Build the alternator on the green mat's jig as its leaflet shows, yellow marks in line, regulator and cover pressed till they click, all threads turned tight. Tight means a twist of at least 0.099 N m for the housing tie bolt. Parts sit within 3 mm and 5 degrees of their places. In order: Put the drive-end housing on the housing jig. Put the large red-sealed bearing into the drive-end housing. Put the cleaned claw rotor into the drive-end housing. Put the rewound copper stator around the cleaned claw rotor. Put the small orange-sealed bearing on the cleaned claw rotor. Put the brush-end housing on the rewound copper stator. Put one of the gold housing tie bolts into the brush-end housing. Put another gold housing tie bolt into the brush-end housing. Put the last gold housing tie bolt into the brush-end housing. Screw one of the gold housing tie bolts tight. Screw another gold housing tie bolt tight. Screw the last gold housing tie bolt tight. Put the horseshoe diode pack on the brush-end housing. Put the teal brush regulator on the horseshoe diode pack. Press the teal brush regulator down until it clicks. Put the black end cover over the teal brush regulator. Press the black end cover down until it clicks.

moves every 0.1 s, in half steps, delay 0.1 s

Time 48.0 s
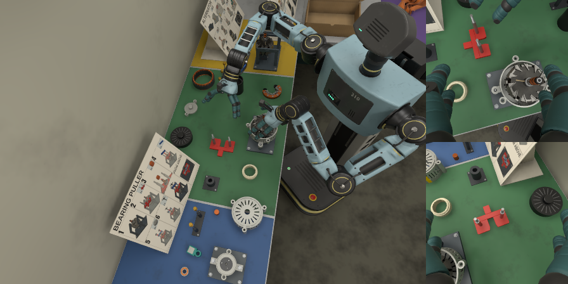C561 R480740420462574445417500556112t519420623i519580623m481580622r481420622e539704517 L521740400449582527548501588112t519565632i519435632m481435631r481565631e585739333

hold
hold
hold
R493516537506512495500 L517498457501494502500
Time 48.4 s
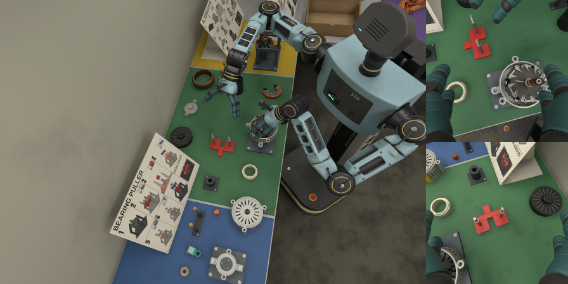C561 R480740421462574445417500556112t519420623i519580623m481580622r481420622e539704517 L521740400450582527548501588112t519565632i519435632m481435631r481565631e585739333

R480532576515524489500 L531498417502486504500
R472546604519532484500 L541498385502482504500e562524429
R471548611521534483500 L546498377502480504500e570524429
R468550615520536482500 L545500375501480502500e576520431
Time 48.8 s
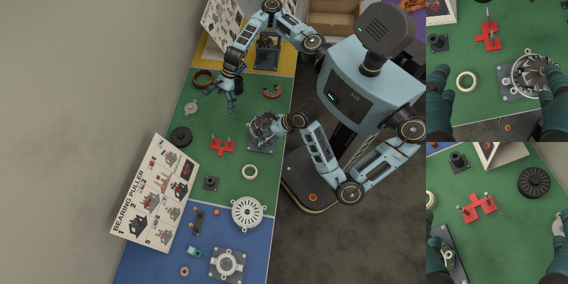C561 R476746433461581456426500567112t519420623i519580623m481580622r481420622e542703519 L525740386446581524541500591112t519565632i519435632m481435631r481565631e591741325

R467550617519536480500 L543500376501480502500e581514433
R467550617517536481500 L543500376501480502500e585510437
R467550617517536479500 L543500376499480503500e592506441
R468550615517536479500 L545498375499480503500e596502446
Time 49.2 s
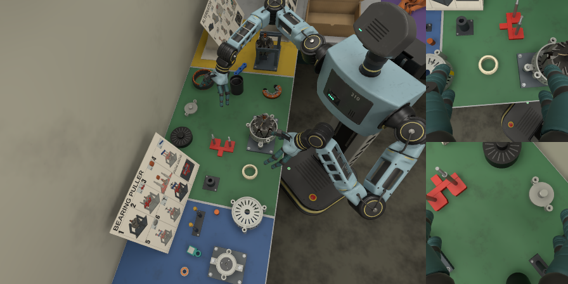C561 R470755454463589472441501581112t519420623i519580623m481580622r481420622e546702521 L533740365442579519531500595112t519565632i519435632m481435631r481565631e605744314

R468550615516536477500 L545498375499478503500e599498451
R468552615516536477500 L545500375500478504500e602494458
R466550616513536476500 L543500376500478504500e605490464
R467550617511536477500 L545500375499480503500e605484470
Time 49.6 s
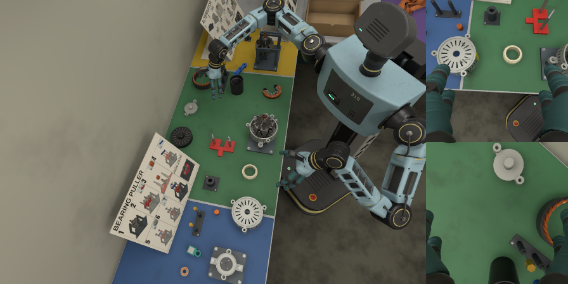C561 R464764474472595487460501591112t519420623i519580623m481580622r481420622e545702520 L540740343438578512518500598112t519565632i519435632m481435631r481565631e622744305

R467550617510536475500 L545498375499480503500e602480476
R467552617509536476500 L545498375499480503500e599478484
R466552616508536474500 L544498373500478504500e595476490
R464552616506536475500 L544498373500478504500e587476497
